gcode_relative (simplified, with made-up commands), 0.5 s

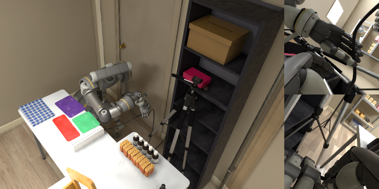R 710 69 855, -1 10 -100, 99 -11 -2, 2, tips 12 30 106, 16 45 106, 3 43 105, -10 38 103, -23 40 92. L 673 119 855, 87 19 -45, -48 18 -86, 52, tips 12 -7 104, 18 -72 105, 3 -72 105, -10 -73 102, -23 -75 92. Camera 1652 -919 2293, -53 53 -66, 67 74 4

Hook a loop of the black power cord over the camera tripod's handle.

T1 G91 G1 X0.0 Y0.0 Z0.0 A0.0 B0.0 C0.0 S0.0
T2 G91 G1 X-25.8 Y-21.6 Z-54.6 A-17.7 B1.0 C-9.5 S52.8
T2 M100 (thumb) 0.4 1.6 -0.1
